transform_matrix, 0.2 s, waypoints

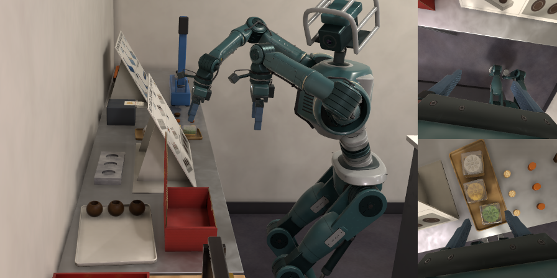R 540 -81 961, 28 2 -96, 4 -100 -1, 75. L 330 299 1076, 2 0 -100, 0 -100 0, 110. Base. Camera 498 2033 1633, -1 -94 -34, -100 0 5
right matrix: 0.961 0.035 0.275 0.540 0.032 -0.999 0.018 -0.081 0.276 -0.009 -0.961 0.961; gripper: 0.075
left matrix: 1.000 -0.004 0.016 0.330 -0.004 -1.000 -0.002 0.299 0.016 0.002 -1.000 1.076; gripper: 0.110
base: 0.000 0.000 0.000

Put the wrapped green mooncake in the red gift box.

right matrix: 0.961 -0.017 0.276 0.544 -0.019 -1.000 0.004 -0.086 0.276 -0.009 -0.961 0.926
left matrix: 1.000 -0.004 0.015 0.330 -0.004 -1.000 -0.002 0.299 0.015 0.002 -1.000 1.076
